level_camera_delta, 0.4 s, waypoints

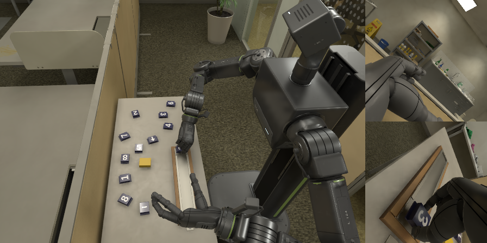R 31 791 595, -36 93 -4, 11 0 -99, 16, tips 12 19 105, 12 60 105, 5 37 56, -8 35 50, -18 34 45. L 3 491 258, -54 -3 84, 84 5 54, 81, tips 13 10 103, 18 -89 104, 3 -89 105, -11 -90 102, -24 -88 86. Base. Camera 829, 3 73 68, 100 -4 0

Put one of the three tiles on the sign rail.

R499513500500499500499t501500500i500501500m500500501r500500500l500499501 L500500500500500500500 B500500500
